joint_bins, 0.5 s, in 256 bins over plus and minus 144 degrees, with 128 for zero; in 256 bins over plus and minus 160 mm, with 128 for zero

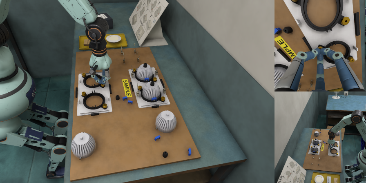R joints 15 18 116 5 36 -143, 391 -108 52, -1 0 -100, -58 82 1, 0, tips 0 -8 147, 7 4 147, -6 3 148. Torso joints 206. Base. Camera 378 -807 637, 19 70 -69, 98 -22 4

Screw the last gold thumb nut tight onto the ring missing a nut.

128 129 128 128 127 127 0 128 128 128 129 128 128 128 128 128 128 128 128 128
